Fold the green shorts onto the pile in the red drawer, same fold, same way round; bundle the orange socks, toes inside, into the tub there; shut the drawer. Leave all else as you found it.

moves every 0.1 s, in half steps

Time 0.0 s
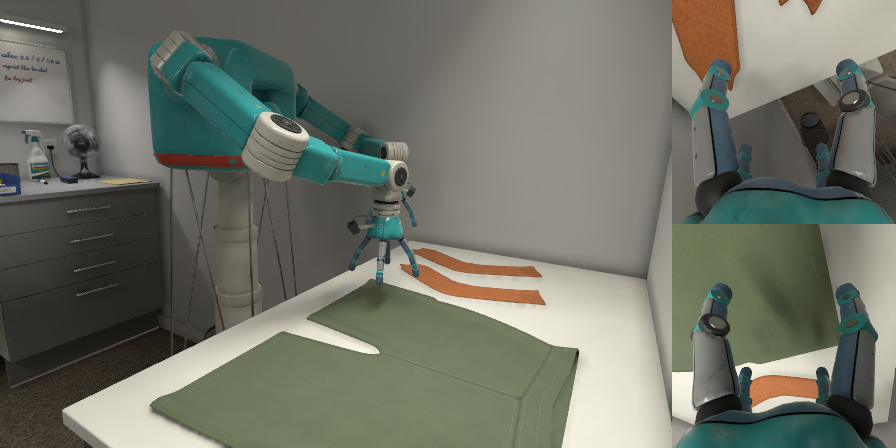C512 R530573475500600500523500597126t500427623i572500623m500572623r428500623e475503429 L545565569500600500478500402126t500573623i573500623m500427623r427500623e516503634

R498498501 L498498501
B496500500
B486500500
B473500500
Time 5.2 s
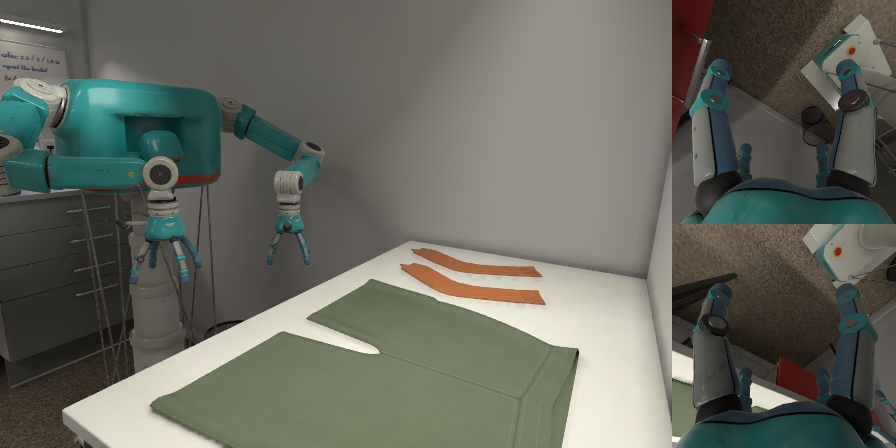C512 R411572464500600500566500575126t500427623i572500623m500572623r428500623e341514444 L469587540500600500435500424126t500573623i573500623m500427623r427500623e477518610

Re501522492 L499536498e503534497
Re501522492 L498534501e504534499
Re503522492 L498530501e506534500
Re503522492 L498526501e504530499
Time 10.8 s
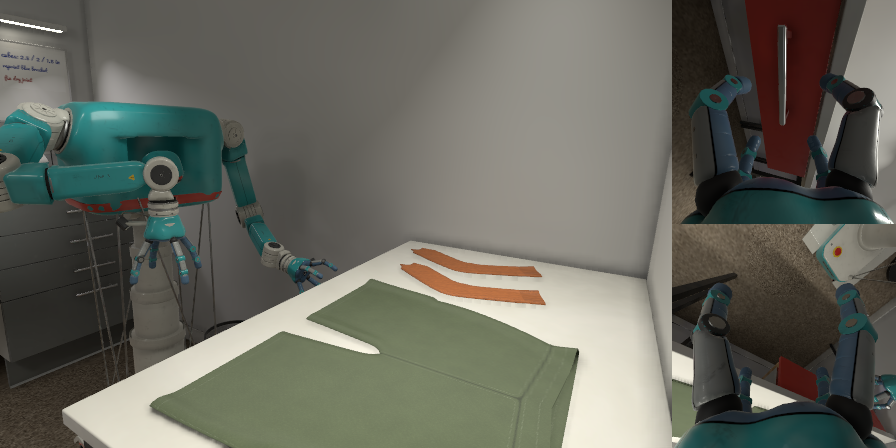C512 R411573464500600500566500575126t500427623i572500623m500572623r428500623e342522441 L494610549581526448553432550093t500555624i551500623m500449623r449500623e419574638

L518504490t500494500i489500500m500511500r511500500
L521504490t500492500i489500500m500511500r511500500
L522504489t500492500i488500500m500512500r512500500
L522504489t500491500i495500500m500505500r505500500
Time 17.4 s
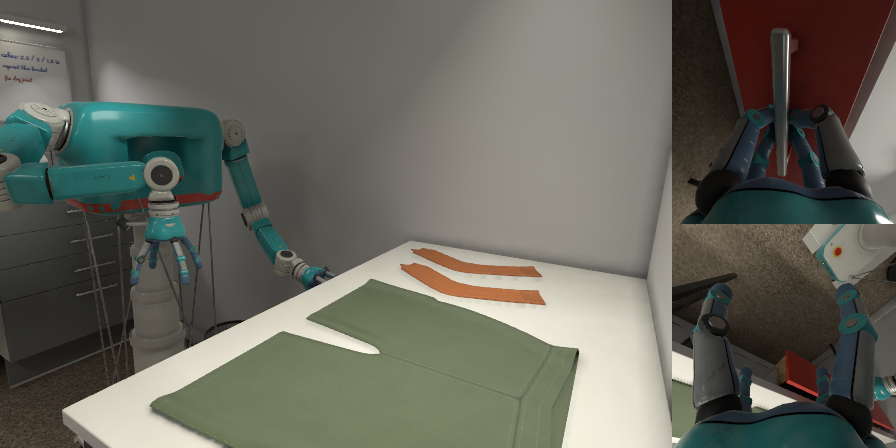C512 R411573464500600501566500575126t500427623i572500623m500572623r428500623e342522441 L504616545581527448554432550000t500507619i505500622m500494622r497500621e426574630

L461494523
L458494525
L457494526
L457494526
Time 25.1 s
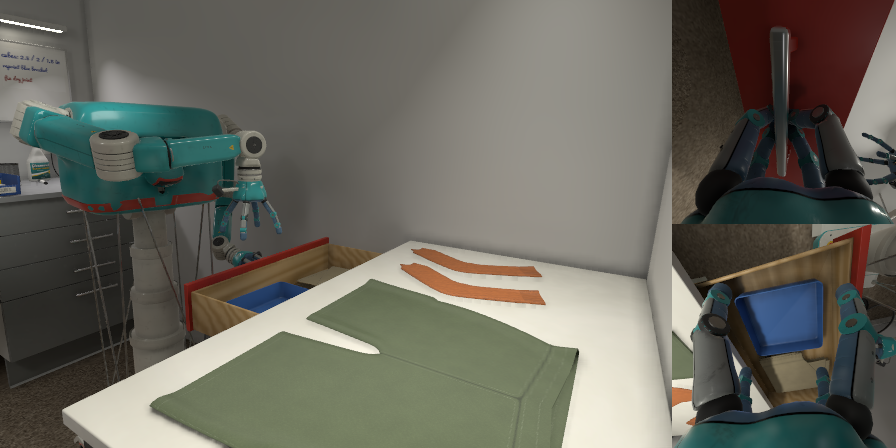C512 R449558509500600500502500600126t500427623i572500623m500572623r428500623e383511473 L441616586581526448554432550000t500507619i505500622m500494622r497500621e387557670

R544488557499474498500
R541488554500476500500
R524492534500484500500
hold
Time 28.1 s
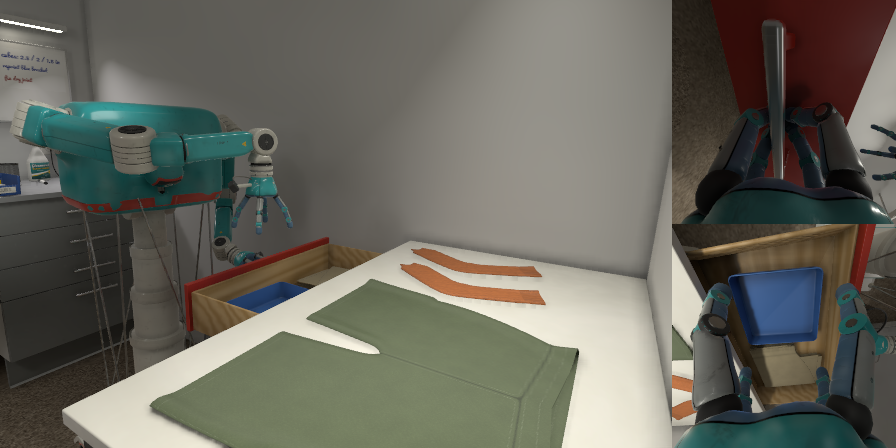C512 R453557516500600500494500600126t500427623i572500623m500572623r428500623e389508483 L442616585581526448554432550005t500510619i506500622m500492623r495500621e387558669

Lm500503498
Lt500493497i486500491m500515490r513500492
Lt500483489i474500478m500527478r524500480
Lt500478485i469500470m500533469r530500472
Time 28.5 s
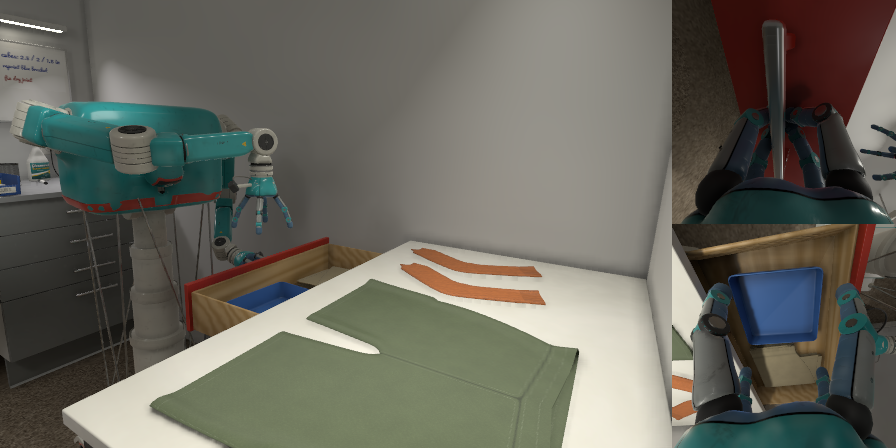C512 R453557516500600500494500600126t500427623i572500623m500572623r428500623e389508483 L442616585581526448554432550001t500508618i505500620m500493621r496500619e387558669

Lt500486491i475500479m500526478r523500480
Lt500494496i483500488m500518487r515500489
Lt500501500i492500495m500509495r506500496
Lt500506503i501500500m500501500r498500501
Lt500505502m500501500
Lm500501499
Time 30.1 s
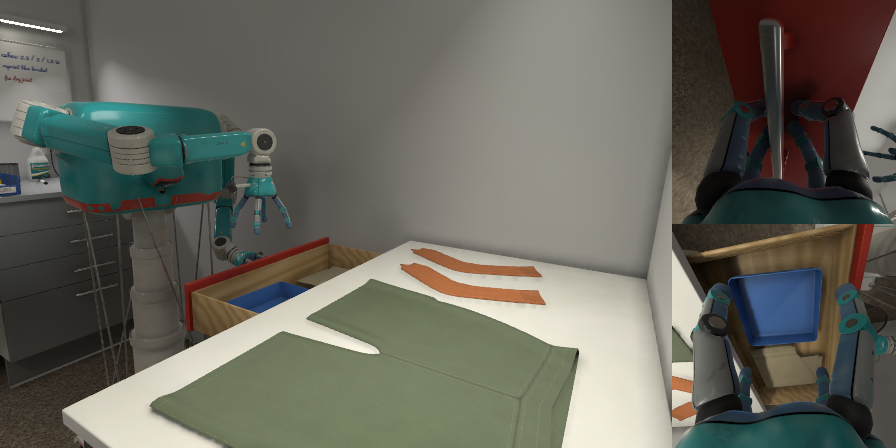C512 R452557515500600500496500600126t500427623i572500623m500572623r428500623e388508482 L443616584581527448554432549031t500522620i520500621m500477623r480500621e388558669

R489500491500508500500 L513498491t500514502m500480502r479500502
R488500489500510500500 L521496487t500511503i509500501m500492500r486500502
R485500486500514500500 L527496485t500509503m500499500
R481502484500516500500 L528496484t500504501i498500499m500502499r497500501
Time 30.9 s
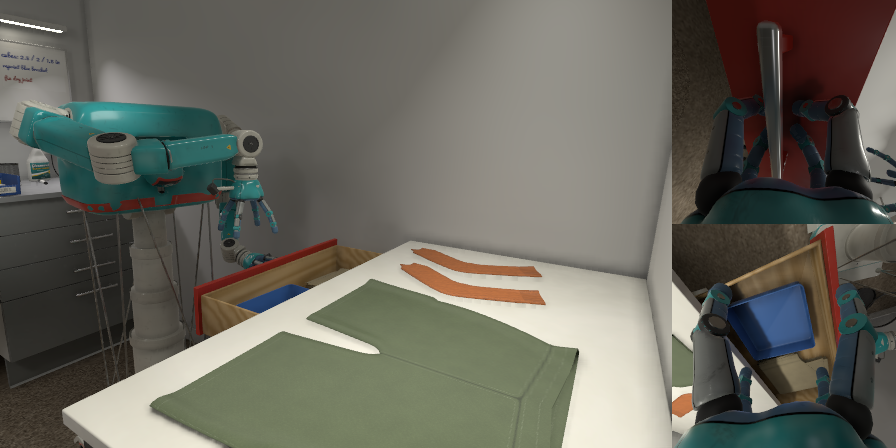C512 R445558509500600500518500598126t500427623i572500623m500572623r428500623e383512473 L452615578581526448554432550023t500519618i517500617m500482617r483500617e391562665

R472504477500522500500 L537500476t500513505i513500505m500488505
R471504475500524500500 L540500473t500518506
R472504474500524500500 L545496472t500517505r488500503
R469504474501524502500 L546496471t500514503i502500500m500498500r491500502
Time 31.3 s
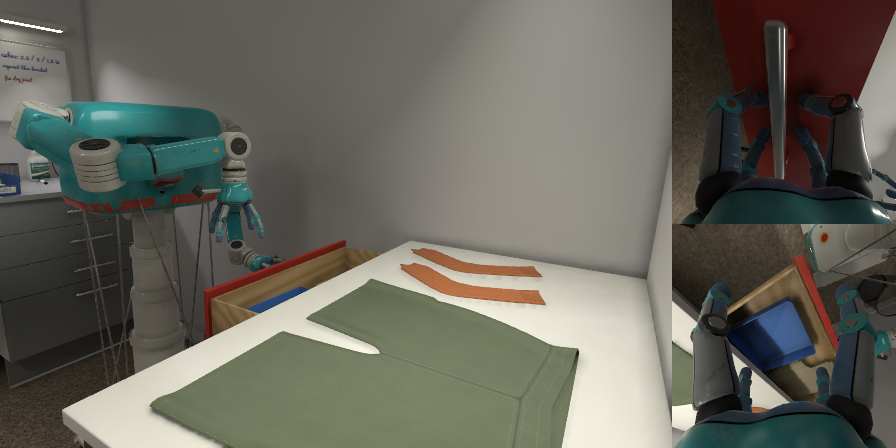C512 R438559503500600500535500594126t500427623i572500623m500572623r428500623e378515466 L460616573581526448554432550048t500530622i532500623m500469623r471500622e394565661

R467502473501526502500 L548496472t500512503r492500502
R468504472500526500500 L549496471t500511503
R468504472500526500500 L549494471r495500501
R467504470500528500500 L549494471t500508502r496500501
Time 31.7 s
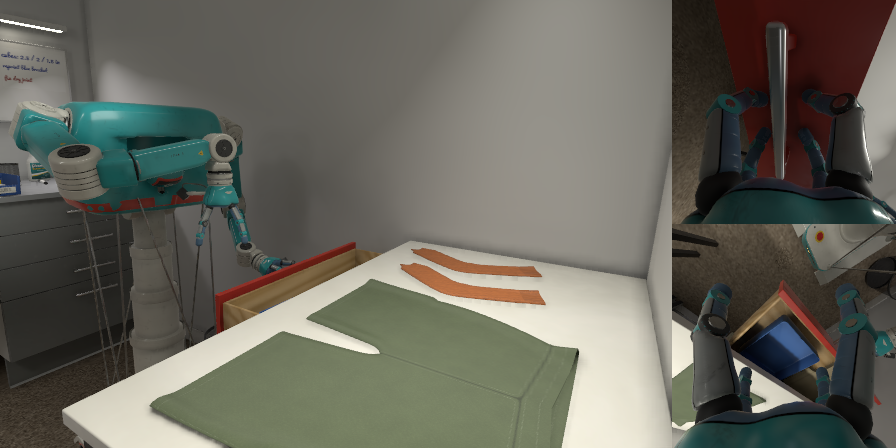C512 R431560497500600500553500585126t500427623i572500623m500572623r428500623e371519460 L469616567581526448554432550053t500535624i531500623m500469623r465500624e399569655

R467504470498528501500 L551496470t500506501
R467504470498528501500 L551496470r499500500
R467506470500528500500 L551496470t500505500
R464506470500528500500 L551496470t500504500r501500500
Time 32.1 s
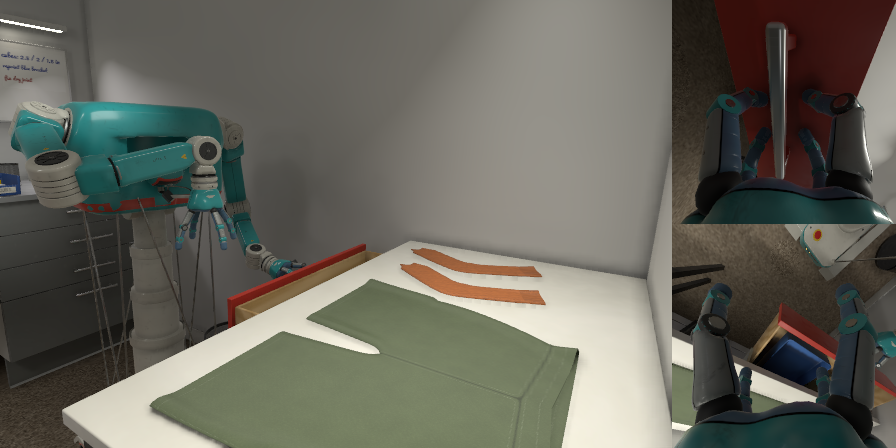C512 R423562491500600500570500571126t500427623i572500623m500572623r428500623e364522454 L478616561581526448554432550053t500535624i531500623m500469623r465500623e405571649

R464504470500526500500 L551496470
R465504472500526500500 L551496470t500503500
R468504472501526502500 L549496471t500502500r502500500
R468504472501528502500 L548496472t500501501
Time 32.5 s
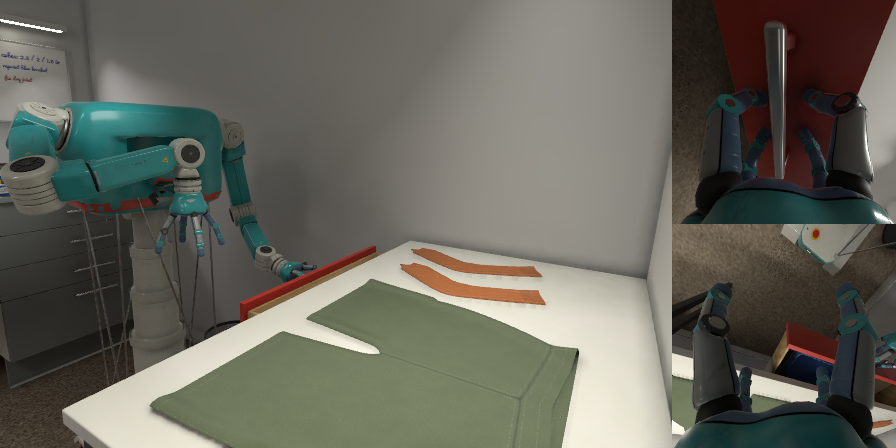C512 R416563485500600500583500556126t500427623i572500623m500572623r428500623e355524449 L488616555581526448554432550053t500535623i531500623m500469623r466500623e412573643

R468504472500526500500 L548498472r502500500
R469504474500524500500 L545498472t500500501
R469504474500524500500 L545498472r502500500
R471502475500524500500 L543498474r501500500
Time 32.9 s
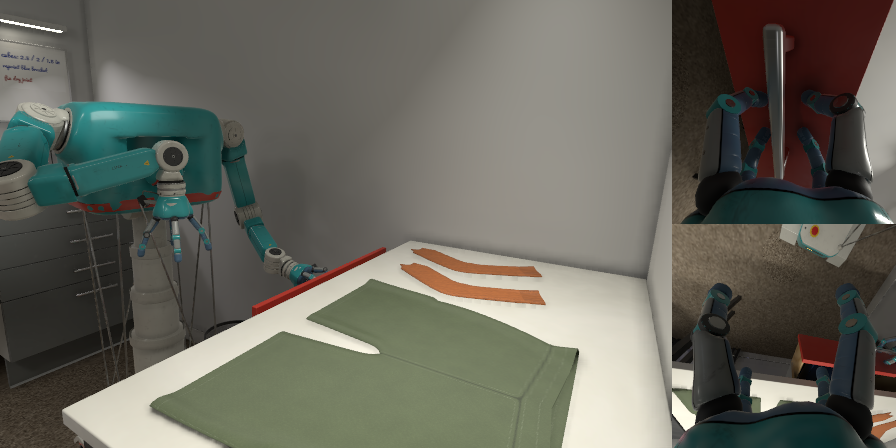C512 R409564479500600500592500539126t500427623i572500623m500572623r428500623e347526445 L496615550582526448553432550051t500533624i531500623m500469623r468500623e418574636

R472504477500524500500 L539500475t500500501
R473504478500522500500 L537500476
R476502478500520500500 L536500477500502503500t500499500
R477502480500518500500 L533500477
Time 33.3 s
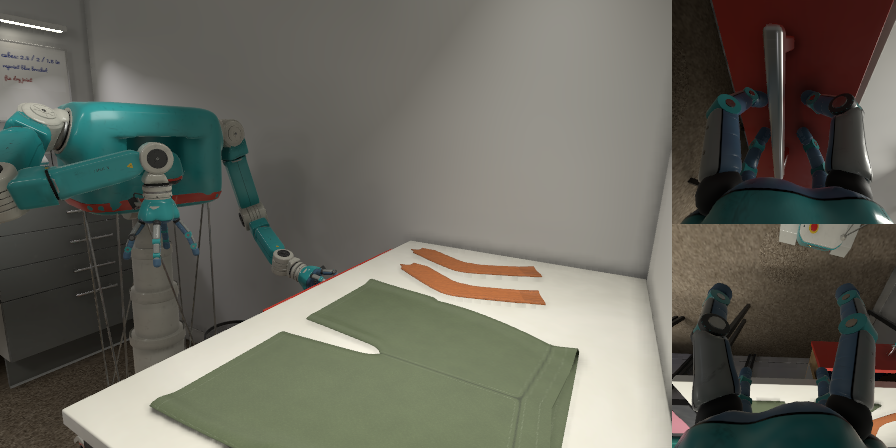C512 R403565474501600500597499523126t500427623i572500623m500572623r428500623e340528443 L503615545581526448553432550051t500533624i531500623m500469623r468500623e424574631

R480502483498516501500 L530500480
R481500484498516501500 L528500481t500499500
R484500485500514500500 L527500482
R485502486500512500500 L523500483
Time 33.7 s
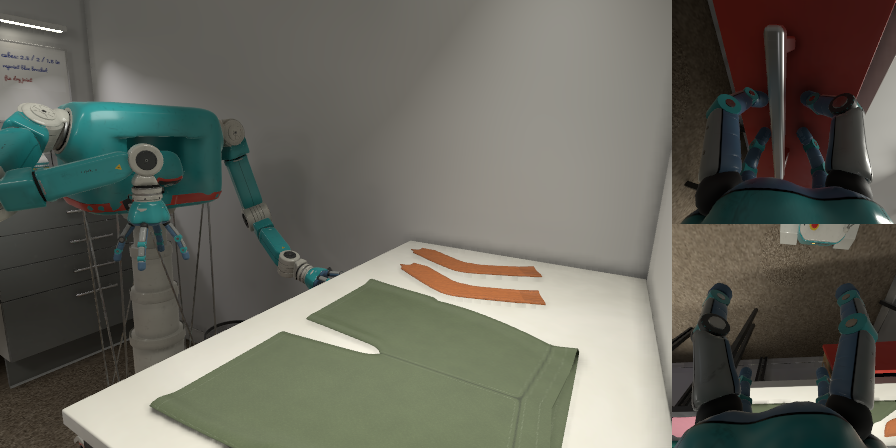C512 R399566470500600500599500512126t500427623i572500623m500572623r428500623e335528442 L509615542581526448554432550051t500533623i531500623m500468623r469500623e428573626

R488500489500510500500 L518498487t500499500
R491500492500508500500 L515498490
R493500495 L512500490t500498500
R495500497500504500500 L509500492
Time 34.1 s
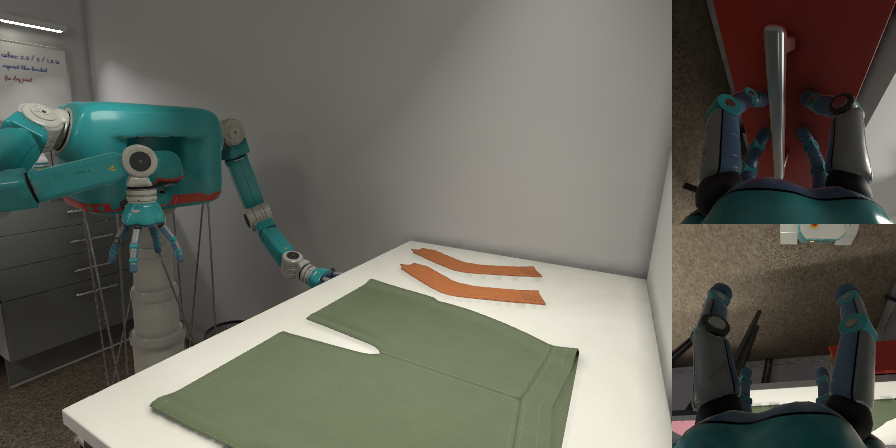C512 R397567469500600500600500508126t500427623i572500623m500572623r428500623e332528441 L511615540581526448554432550050t500532623i531500623m500469623r469500623e430573624

R497498497 L506500495r499500500
hold
L503498497
hold
Lt500502500i503500501m500498500r496500501
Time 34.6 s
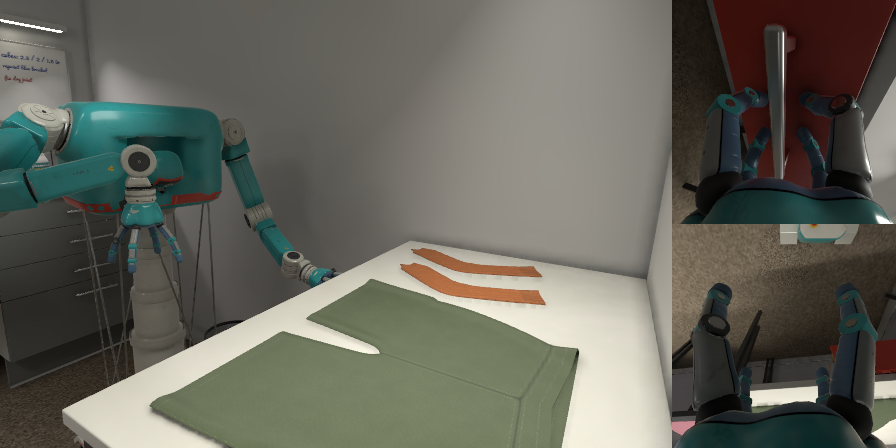C512 R397567469500600500600500506126t500427623i572500623m500572623r428500623e332528441 L511615540581526448554432550049t500531623i531500623m500468623r469500623e431573624

L497498500t500504500i504500501m500496500r494500501
L491498505i502500500m500498500r495500501
L482498513t500506500i504500500m500496500r492500500
L472498519t500503500i502500500m500498500r497500500
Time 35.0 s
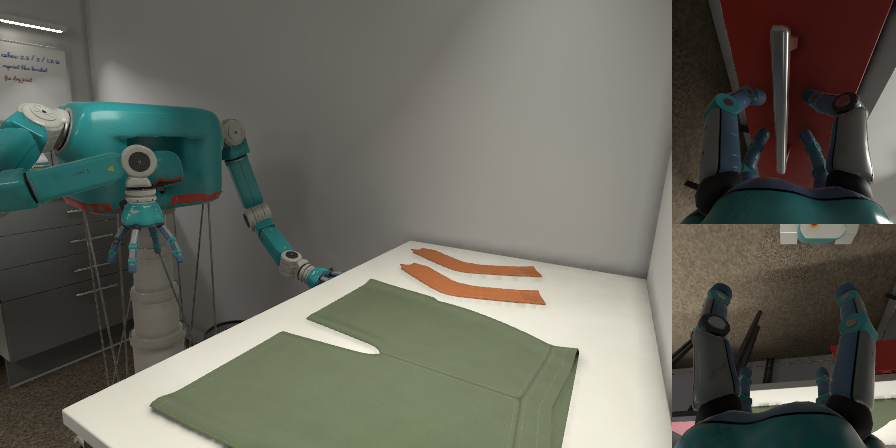C512 R397567469500600500600500506126t500427623i572500623m500572623r428500623e332528441 L509615542581527448554432550058t500536623i535500623m500465623r463500624e429573625

L464494523t500505500i506500500m500494500r496500500
L460494527t500502500i503500500m500497500r499500500
L463492524503504503500t500507500i508500500m500492500r494500500
L467488517507508505500t500502500i503500500m500497500r498500500
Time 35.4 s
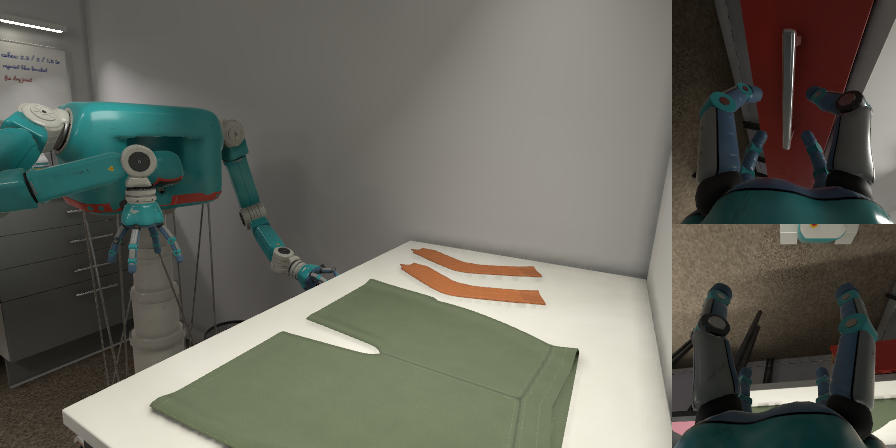C512 R397567469500600500600500506126t500427623i572500623m500572623r428500623e332528441 L501615547579529447556432547068t500541623i541500623m500460623r459500624e424574633

L466482506511514509500t500509500i510500500m500490500r491500500
L461476494513520512500t500502500i502500500m500497500r498500500
L455470481516522515500t500510500i510500500m500490500r490500500
L450464469518524518500t500503500i503500500m500497500r497500500
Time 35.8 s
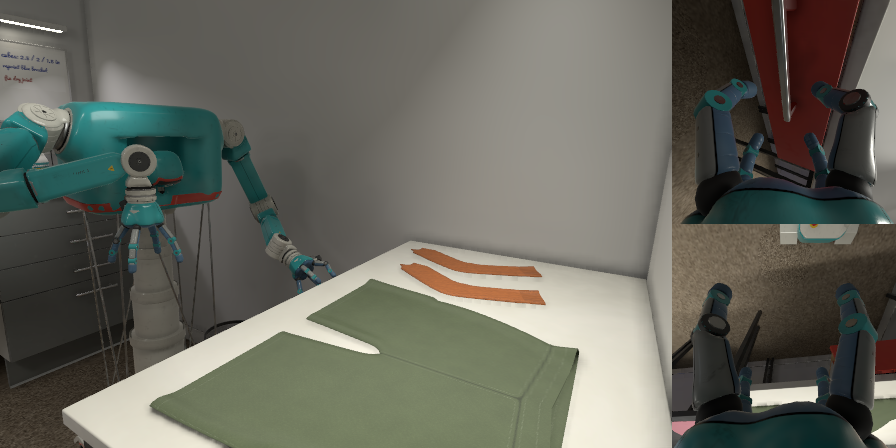C512 R397567469500600500600500506126t500427623i572500623m500572623r428500623e332528441 L491610544568543440569434531082t500548623i547500624m500452623r453500624e432569642

L446460459518526518500t500510500i510500500m500490500r490500500
L447458456518526518500i503500499m500497499r497500499
L451456458520524520500t500510500i510500500m500490500r489500500
L457458463520524520500t500508500i504500500m500497500r496500500
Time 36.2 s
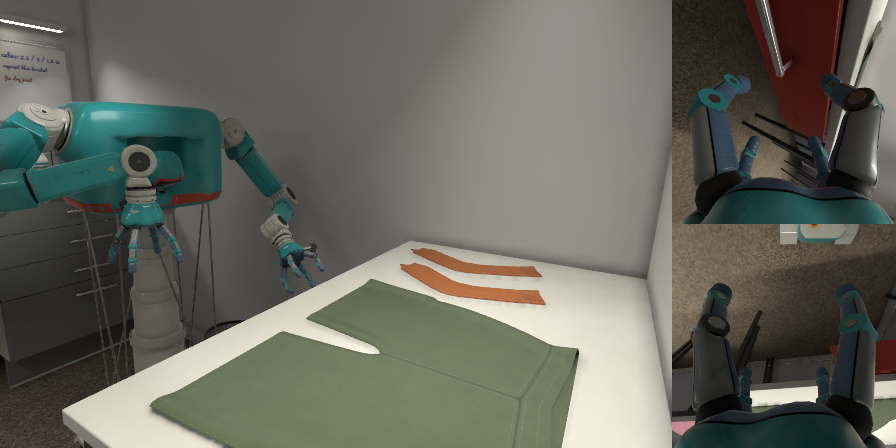C512 R397567469500600500600500506126t500427623i572500623m500572623r428500623e332528441 L480602536549560437581442507099t500558623i555500623m500445623r445500624e449560642

L465462472518524518500t500507500i510500500m500490500r490500500
L473464484517518520500t500512500i515500500m500485500r485500500
L479468497511500519500t500509501i515500500m500484500r485500500
L483472504504480517500i510500499r490500499
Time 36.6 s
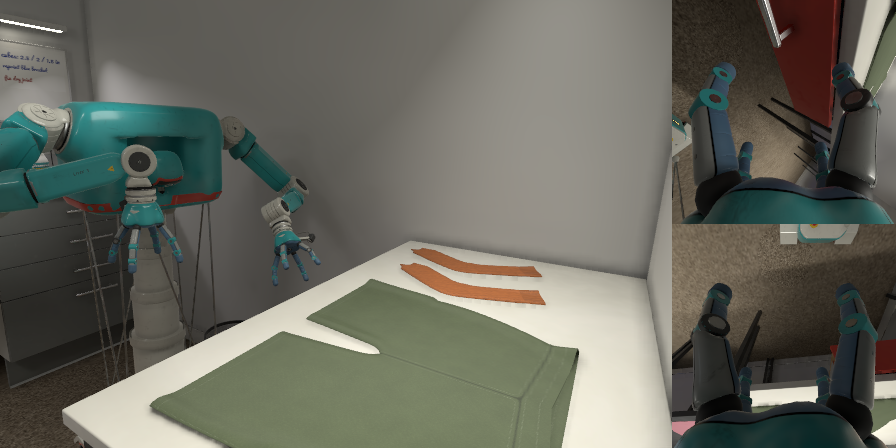C512 R397567469500600500600500506126t500427623i572500623m500572623r428500623e332528441 L474595533536572441588453497126t500570624i571500624m500429623r429500624e460552637

L484472506502470517500t500504499
L485472505502468517500
L485474505502468517500t500502499
L487474506502468517500
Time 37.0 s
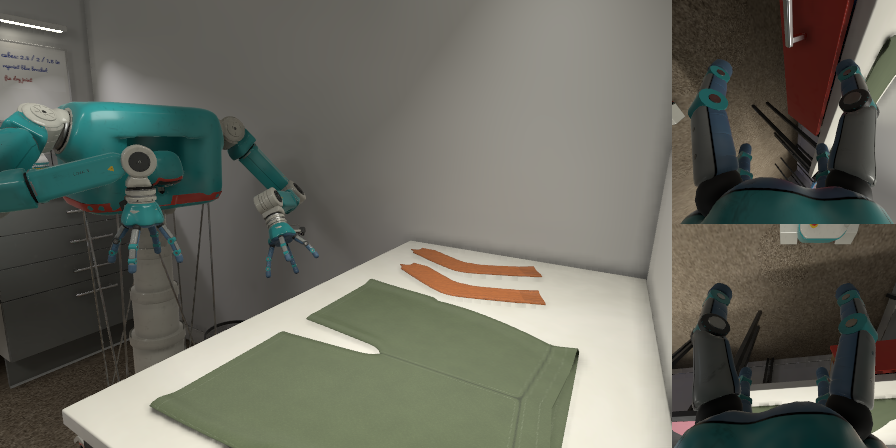C512 R397567468500600500600500506126t500427623i572500623m500572623r428500623e332528441 L471590534540578451592465518126t500573623i572500623m500427623r427500623e458556633

L487474506502466517500e482522470
L485474505502466517500e481522466
L488474505503468516500
L488474505503468516500
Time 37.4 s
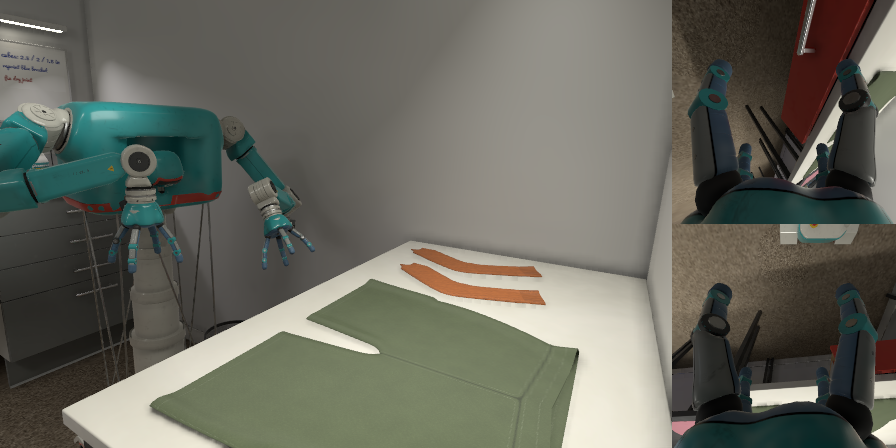C512 R397567469500600500600500506126t500427623i572500623m500572623r428500623e332528441 L468585536540584463588475540126t500573623i572500623m500427623r427500623e455560626

L488476505500468516500
L488476505500468516500
L488476505502468517500
L488476505502468517500
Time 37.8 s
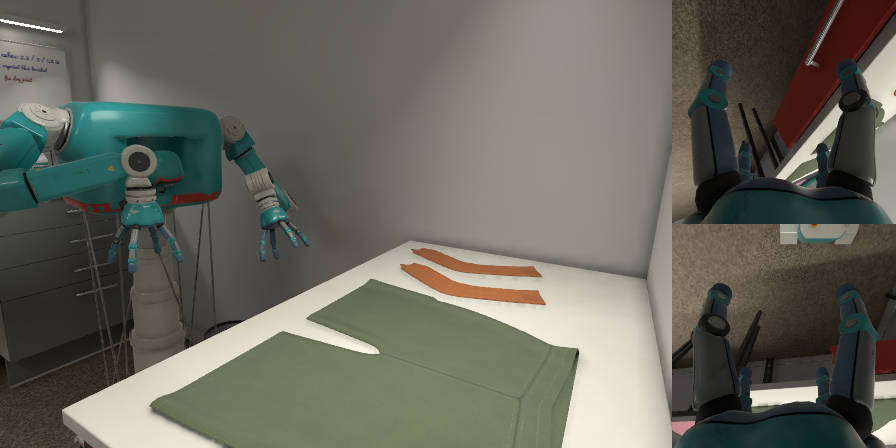C512 R397567469500600500600500506126t500427623i572500623m500572623r428500623e332528441 L466580537537589473578486561126t500573623i572500623m500427623r427500623e452562618

L488478505503468516500
L491478505503468516500
L491480502502468517500e515486471
L489480502502468517500e559454486
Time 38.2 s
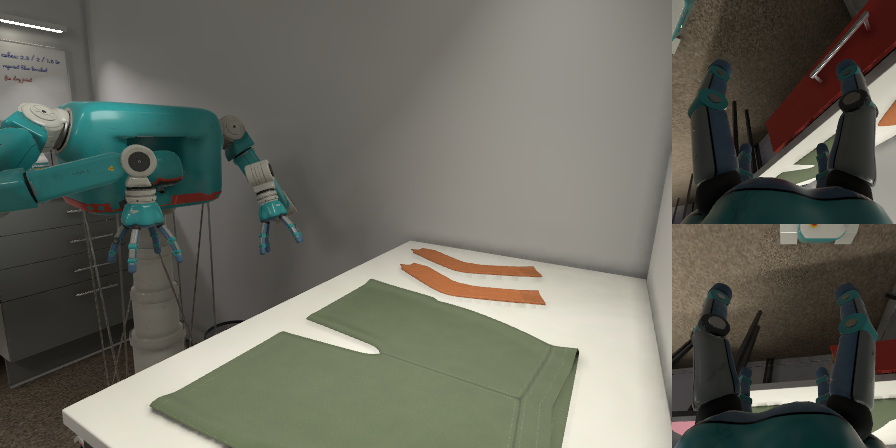C512 R397567469500600500600500506126t500427623i572500623m500572623r428500623e332528441 L463576538531593483562493578126t500573623i572500623m500427623r427500623e452562610

L491480505502468517500e574438492
L494480505502468517500e562442492
L493480504502468517500e546450489
L493480504502468517500e535458489
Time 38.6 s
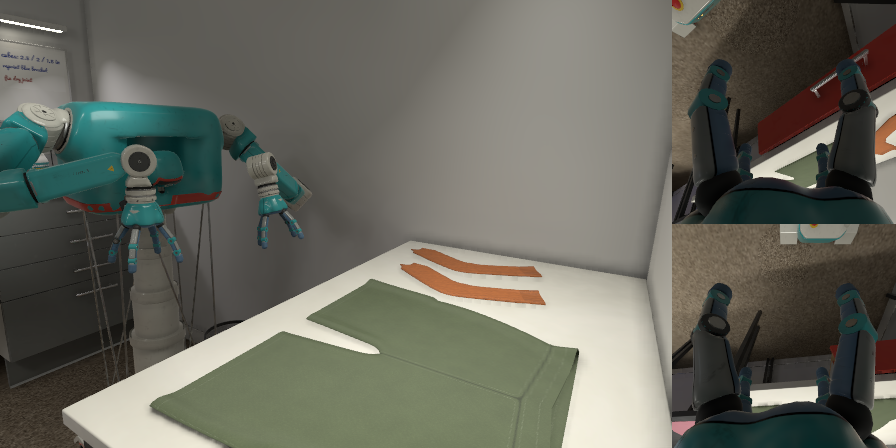C512 R397567469500600500600500506126t500427623i572500623m500572623r428500623e332528441 L462572539523597491542498591126t500573623i572500623m500427623r427500623e465550608

L495482504502468517500e526468491
L495484504503468519500e519474492
L496486501502468517500e515478493
L496486501500472516500e512484495
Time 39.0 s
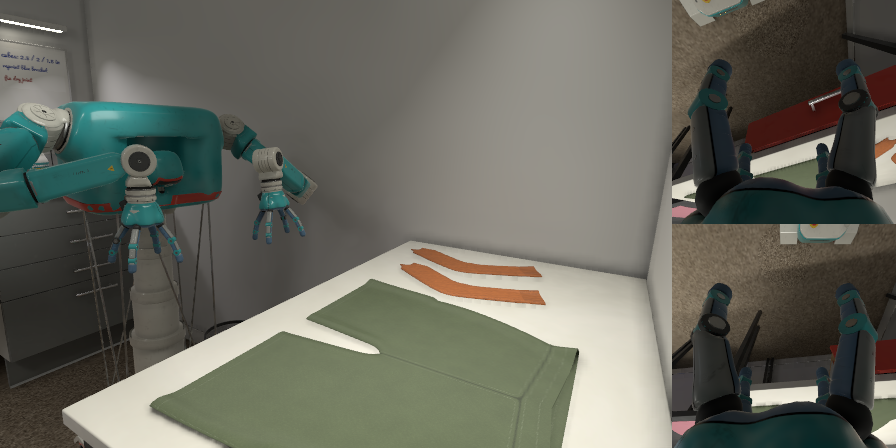C512 R397567469500600500600500506126t500427623i572500623m500572623r428500623e332528441 L461569539512599497519501598126t500573623i572500623m500427623r427500623e470543606

L497488503502474514500e511484498
L498488501502478511500e513480500
L498490501501480510500e511482501
L498492501499484508500e508488503
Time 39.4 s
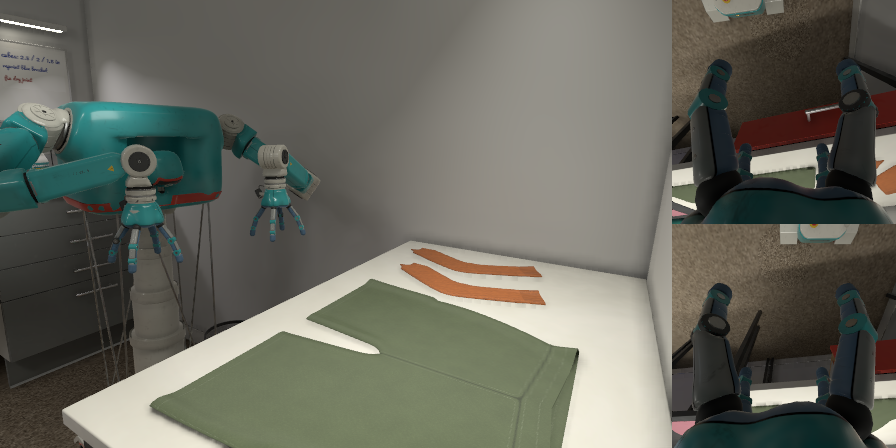C512 R397567468500600500600500506126t500427623i572500623m500572623r428500623e332528441 L460568540504600499502500600126t500573623i572500623m500427623r427500623e472540606

L500494500501486507500e507490502
L501494502501490504500
L498496501501492504500e508488503
L498496501500494503500
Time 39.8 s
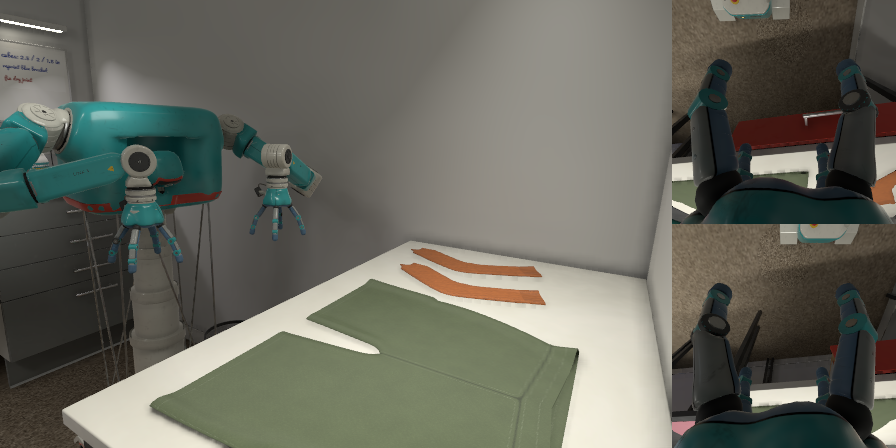C512 R397567469500600500600500506126t500427623i572500623m500572623r428500623e332528441 L461567540500600500495500600126t500573623i572500623m500427623r427500623e474537606

L498496501e505490503
hold
L498496501500500500500
hold
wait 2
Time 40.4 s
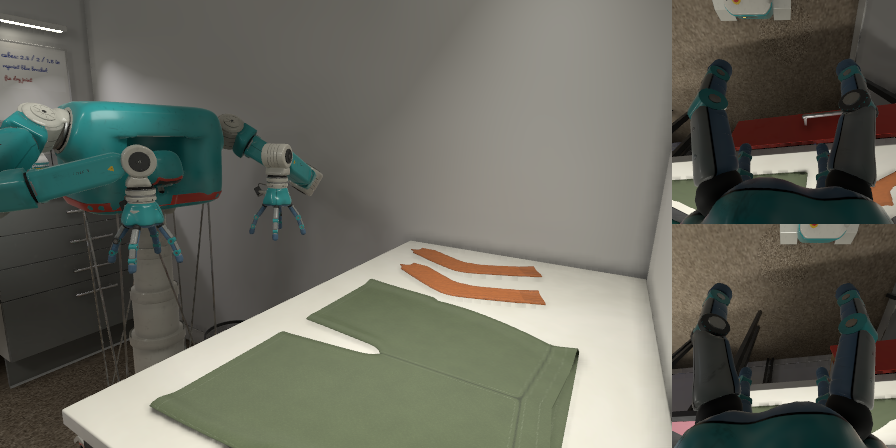C512 R397567469500600500600500506126t500427623i572500623m500572623r428500623e332528441 L461567540500600500494500600126t500573623i572500623m500427623r427500623e475536607

B503500500
B514500500
B527500500
B535500500
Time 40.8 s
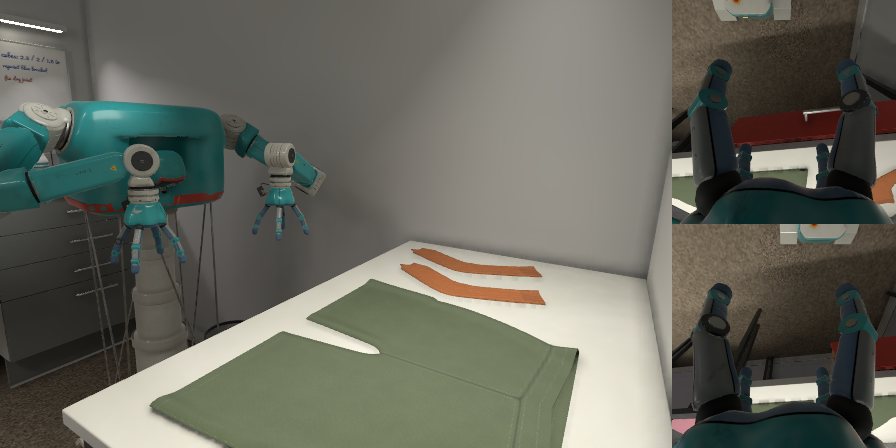C512 R402566465500600499600500506126t500427623i572500623m500572623r428500623e336528437 L465566536500600500494500600126t500573623i572500623m500427623r427500623e479536603

B532500500
B520500500
B509500497
B510500487
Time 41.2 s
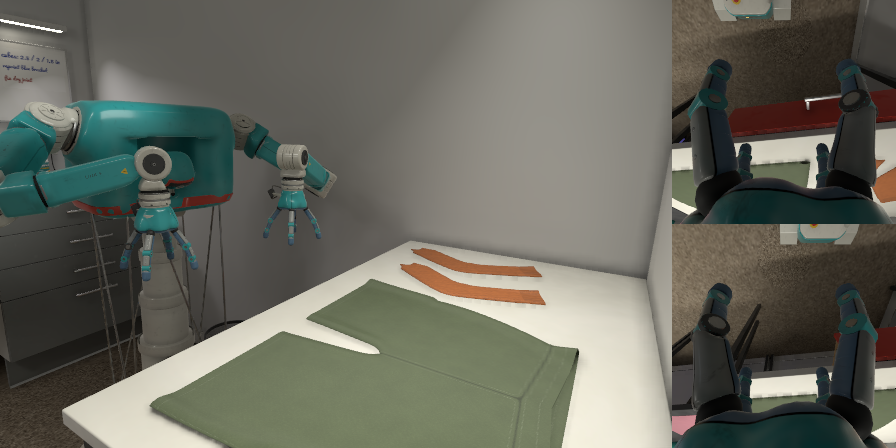C512 R409567458500600500600500506126t500427623i572500623m500572623r428500623e343528431 L472567530500600500494500600126t500573623i572500623m500427623r427500623e486536597

B518500471
R503502495 L505502493 B525499456
B532499444
B537496438
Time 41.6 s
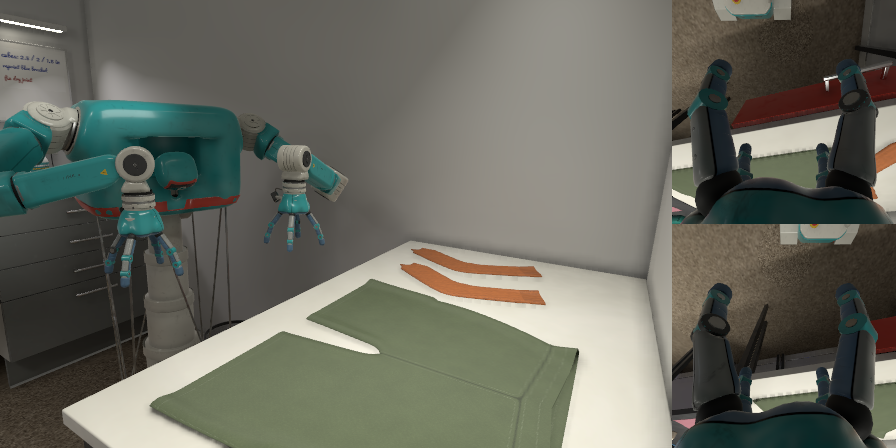C512 R404567447500600499600500494126t500427623i572500623m500572623r428500623e336528428 L476567510500600500506500600126t500573623i572500623m500427623r427500623e498536575

L500498497 B542494437
R497500497 B544493435
L499498498 B545491440
R500498500 B544489449
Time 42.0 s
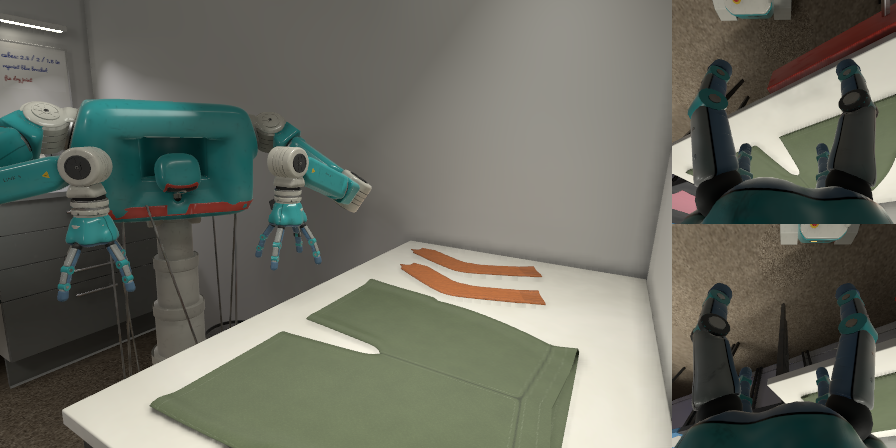C512 R390567428500600500595500470126t500427623i572500623m500572623r428500623e319528426 L475567472500600500530500595126t500573623i572500623m500427623r427500623e512536529

B541487457
B537486464
B532484474
B526483487
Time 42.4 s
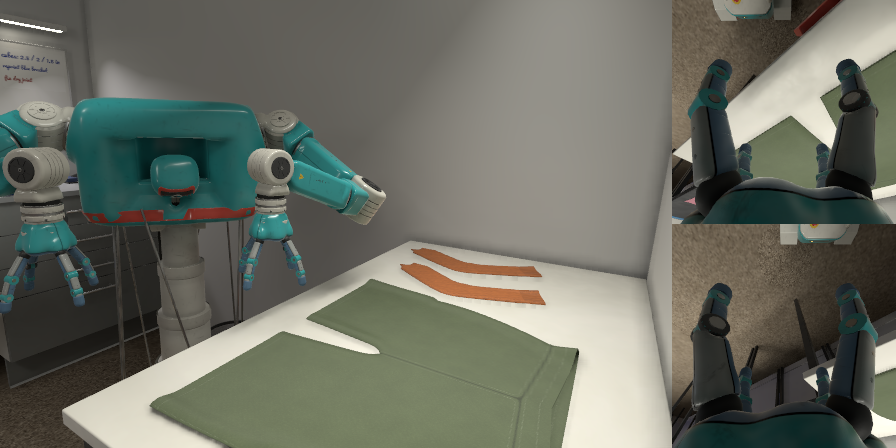C512 R379567415500600500589500454126t500427623i572500623m500572623r428500623e309528426 L470567443500600500547500588126t500573623i572500623m500427623r427500623e517536493

R503496503 L501496504 B518482500
R501496504
B506480524
B509482524
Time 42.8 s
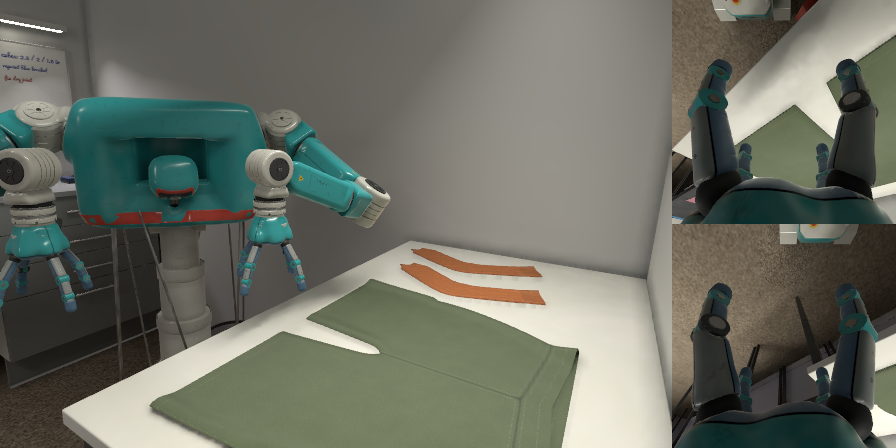C512 R381566412500600499589500453126t500427623i572500623m500572623r428500623e310528422 L471567439500600500547500588126t500573623i572500623m500427623r427500623e519536489

B515482534
R500500494 L502500496 B521483555
R504496499500498500500 B525485575
R504496502 B529487587
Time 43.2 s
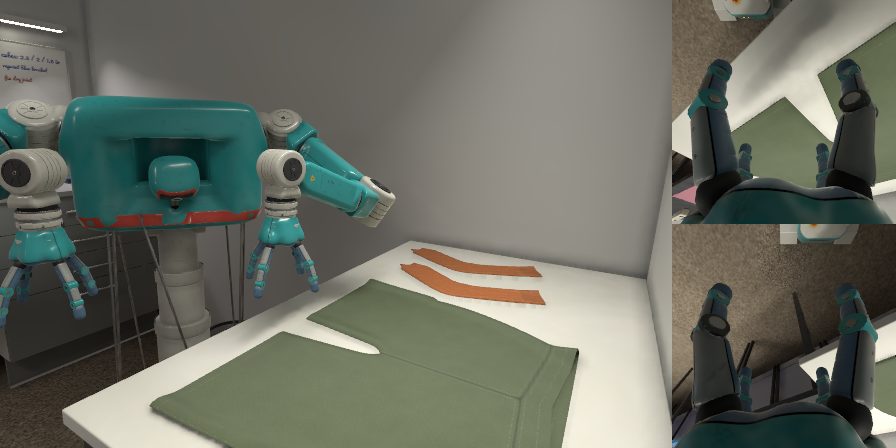C512 R390566402500600499592500461126t500427623i572500623m500572623r428500623e319528408 L479567437500600500540500591126t500573623i572500623m500427623r427500623e522536490

L500498500 B532490594
R502500499 L501500502500498500500 B536493602
B538496606
B539499606
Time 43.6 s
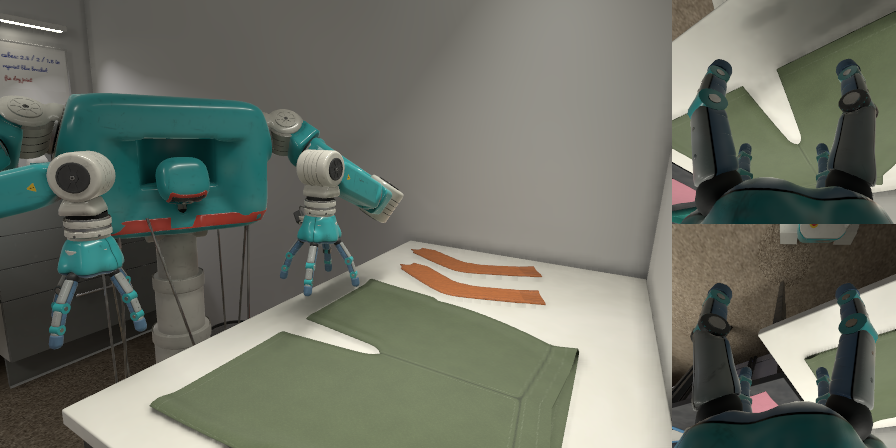C512 R419567390500600500598500481126t500427623i572500623m500572623r428500623e348528380 L498567443500600500519500598126t500573623i572500623m500427623r427500623e529536504

R501498502 B539502600
L502498499 B538505589
B536508576
B533510559
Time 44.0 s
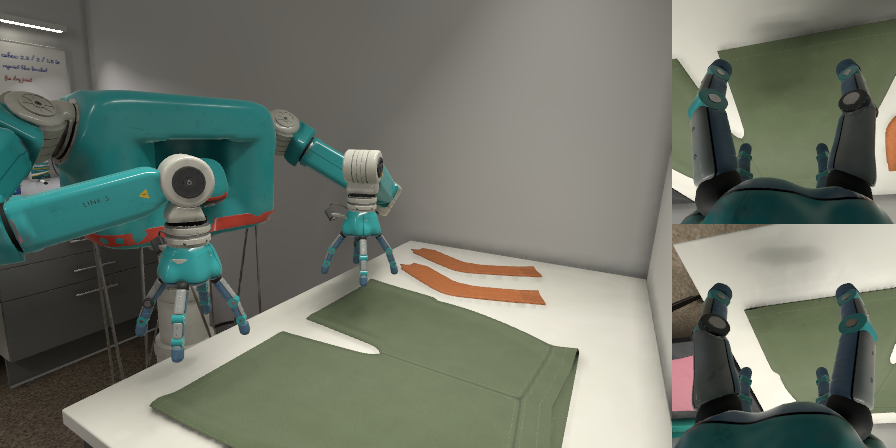C512 R457567385500600500600500510126t500427623i572500623m500572623r428500623e392528356 L518567458500600500491500600126t500573623i572500623m500427623r427500623e530536526

B528512538
R496498498 L499496498500502500500 B522514518
R494496500 B516516507
R493496501500502500500 L496496498 B510517496
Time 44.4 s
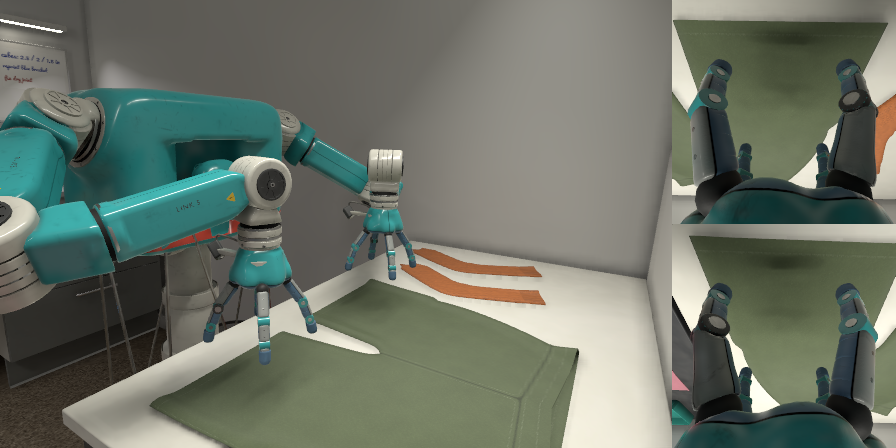C512 R478567385500600500597500524126t500427623i572500623m500572623r428500623e417528347 L528567466500600500478500597126t500573623i572500623m500427623r427500623e531536535

R496496501
R496496501 L496496501
hold
hold
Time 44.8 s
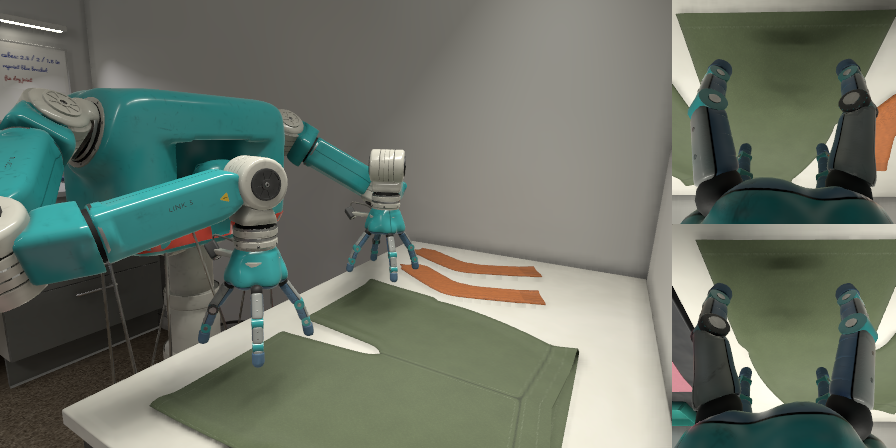C512 R475567383500600500598500520126t500427623i572500623m500572623r428500623e414528347 L528567462500600500480500598126t500573623i572500623m500427623r427500623e533536531

hold
hold
hold
R498498501 L498498501 B500500500
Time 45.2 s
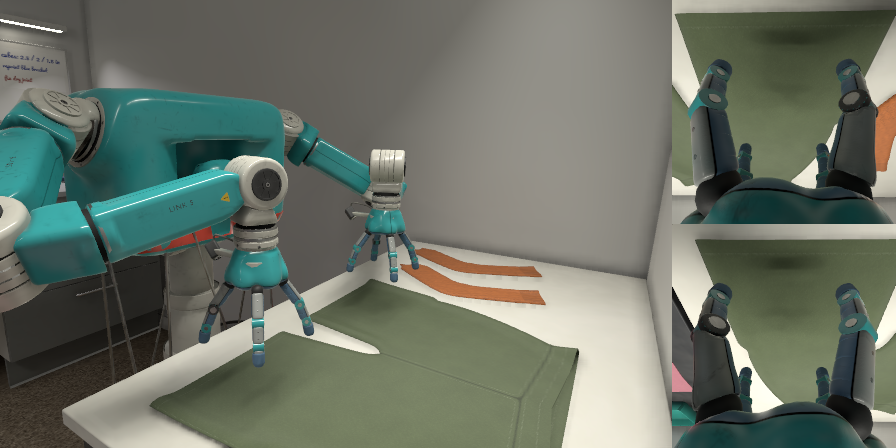C512 R475567383500600500598500520126t500427623i572500623m500572623r428500623e414528347 L528567463500600500480500598126t500573623i572500623m500427623r427500623e533536531

R500502503 L497502503
R497510505e499492496 L495508504e504492507
R497518508e498488494 L493518504e508486512
R496524511e499498498 L488526505e507486515
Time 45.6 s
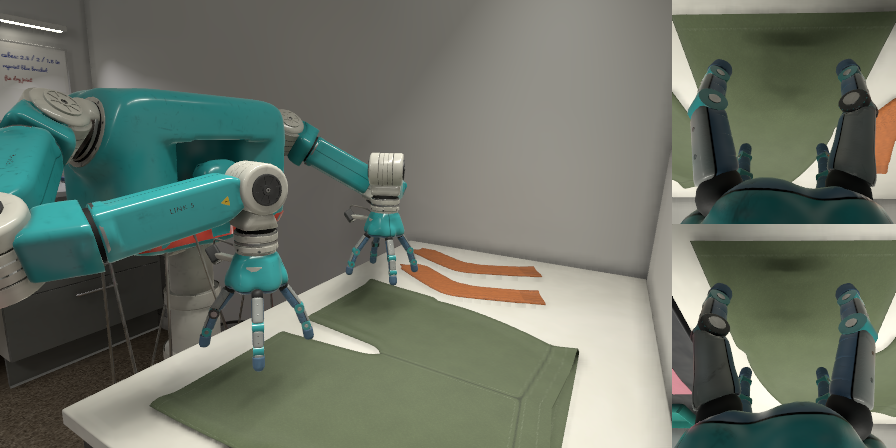C512 R475569384500600500598500520126t500427623i572500623m500572623r428500623e414527346 L528569463500600500480500598126t500573623i572500623m500427623r427500623e534535532

R496532514 L487532506e506488516
R494536518 L487534509e505490515
R494538518500498500500 L487536509500498500500e503492516
R496538517 L487538509e498502513
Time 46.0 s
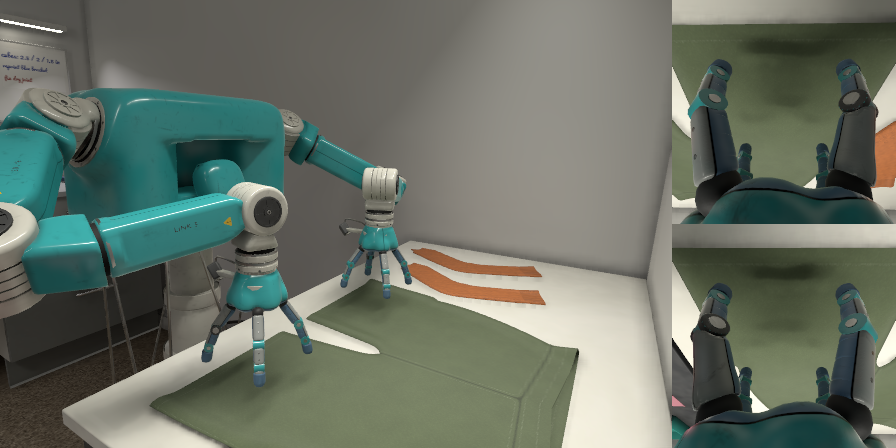C512 R475577388500600500598500521126t500427623i572500623m500572623r428500623e414531348 L525577465500600500480500598126t500573623i572500623m500427623r427500623e535532536

R496534514 L488534508
R496528514502500499500 L490530506
R497520508 L491520505
R497514505 L495512504
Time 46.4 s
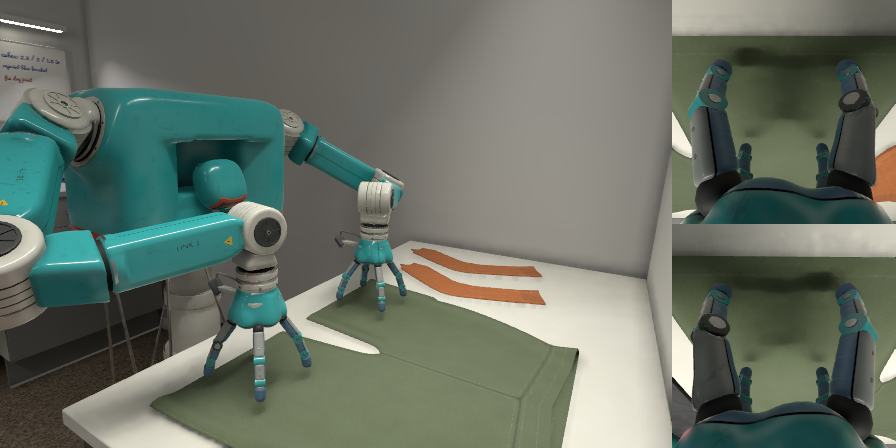C512 R474584390500600500598500521126t500427623i572500623m500572623r428500623e413534350 L523584466500600500479500598126t500573623i572500623m500427623r427500623e533535537

L497504503
hold
hold
hold
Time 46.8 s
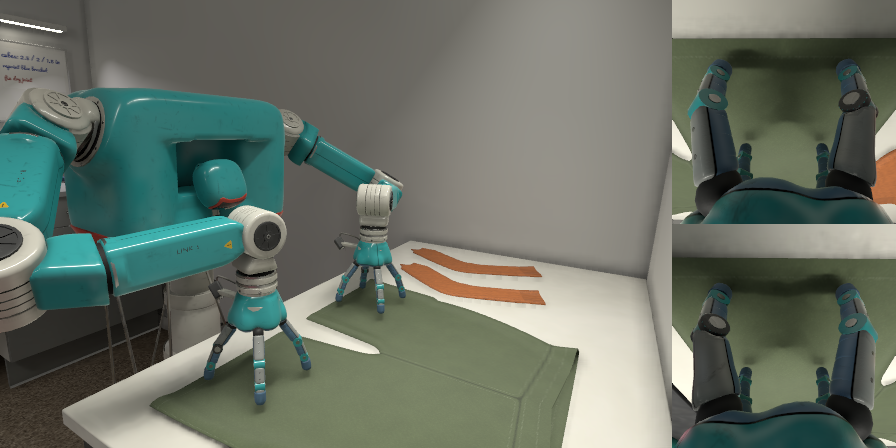C512 R474585390500600500598500521126t500427623i572500623m500572623r428500623e413535350 L523585466500600500479500598126t500573623i572500623m500427623r427500623e533535537

R498500501 L498500501
R498502501 L498502501
R498502501 L498504501
R498502501 L500502500
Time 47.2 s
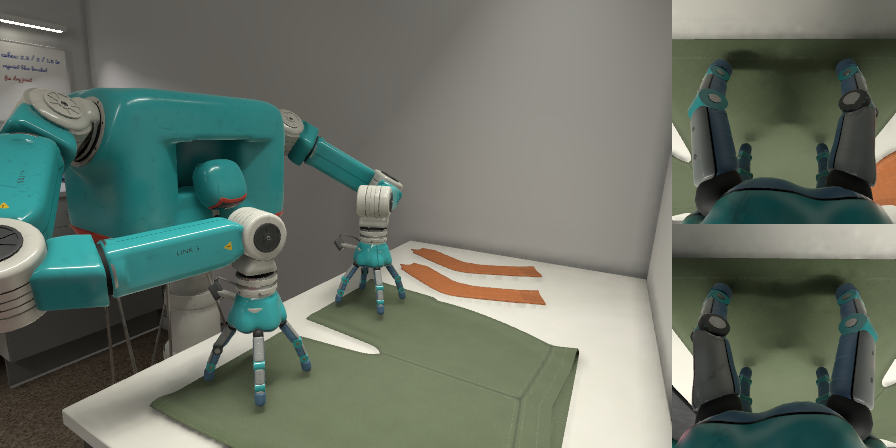C512 R474586391500600500598500521126t500427623i572500623m500572623r428500623e413535350 L523586466500600500479500598126t500573623i572500623m500427623r427500623e533536538

R498504501 L500502500
R498504501 L499502498
R500502500 L497504500
R500502500 L498504501
